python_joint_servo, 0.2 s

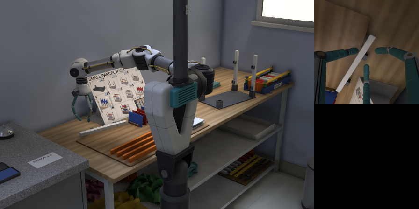R joints 96 18 -113 53 106 -77 46, 750 -200 103, -1 -3 -100, 97 -24 -1, 45, tips 0 -29 200, 25 15 200, -25 14 200. Torso joints 370. Base. Camera -815 1110 945, 59 -72 -36, -78 -63 0
arm.servo_j([1.679, 0.309, -1.980, 0.926, 1.845, -1.341, 0.810])
arm.gripper.move(0.045)
arm.move_thumb(0.000, -0.029, 0.200)
arm.move_index(0.025, 0.015, 0.200)
arm.move_middle(-0.025, 0.014, 0.200)
torso.move(0.370)
base.move(0.000, 0.000, 0.000)

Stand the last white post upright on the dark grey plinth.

arm.servo_j([1.593, 0.248, -1.984, 0.816, 1.854, -1.267, 0.790])
arm.move_index(0.025, 0.015, 0.199)
torso.move(0.371)
